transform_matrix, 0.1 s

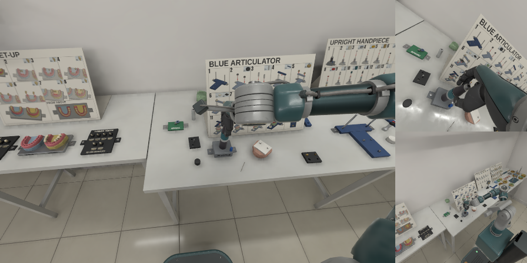R 466 -139 136, 5 0 -100, 99 -15 5, 28, tips 15 25 124, 24 68 125, 6 69 125, -10 40 66, -21 39 60. Base. Head -6 49. Camera 130 -12 518, 65 -6 -75, -10 -100 0
matrix: 0.146 0.988 0.049 0.466 0.989 -0.146 0.005 -0.139 0.012 0.048 -0.999 0.136; gripper: 0.028; thumb: 0.015 0.025 0.124; index: 0.024 0.068 0.125; middle: 0.006 0.069 0.125; ring: -0.010 0.040 0.066; little: -0.021 0.039 0.060
base: 0.000 0.000 0.000
head: -0.098 0.851

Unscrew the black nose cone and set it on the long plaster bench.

matrix: 0.578 0.815 0.043 0.468 0.816 -0.577 -0.025 -0.139 0.005 0.049 -0.999 0.136; thumb: 0.014 0.025 0.124; little: -0.021 0.039 0.059
